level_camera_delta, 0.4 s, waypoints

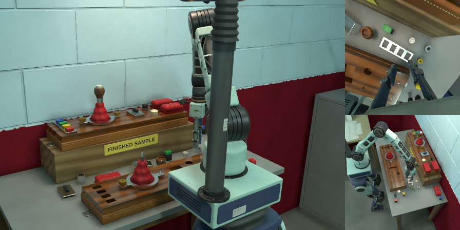R 125 650 1585, 0 100 -1, 29 1 96, 40. Base. Camera 751, 1 32 95, 100 -3 0

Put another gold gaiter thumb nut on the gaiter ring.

R548539559501455501500 B500500500
